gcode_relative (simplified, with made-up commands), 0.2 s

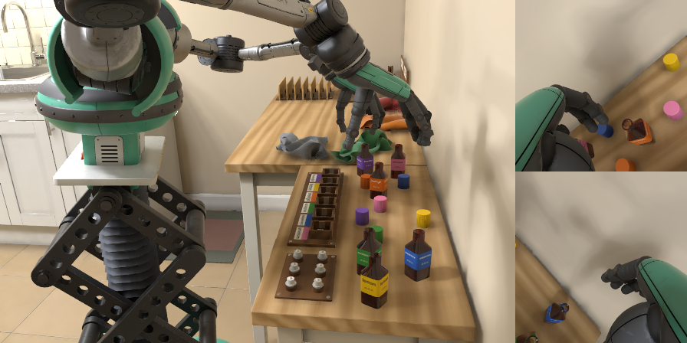R 467 -278 266, 0 0 -100, 100 0 0, 96, tips 15 -12 123, 21 106 124, 4 106 125, -13 107 122, -28 104 102. L 533 98 176, -2 0 -100, -92 39 2, 54, tips 15 -12 124, 24 -82 126, 6 -81 125, -10 -40 67, -21 -39 60. Camera 199 -1050 524, 7 93 -35, 99 -10 -7

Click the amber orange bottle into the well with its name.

T2 G91 G1 X19.7 Y-14.7 Z-29.0 A-0.2 B0.0 C-7.9 S49.4
T2 M100 (thumb) 0.0 -4.2 0.0
T2 M100 (middle) 0.0 2.8 0.0
T2 M100 (ring) 0.0 0.0 -1.3
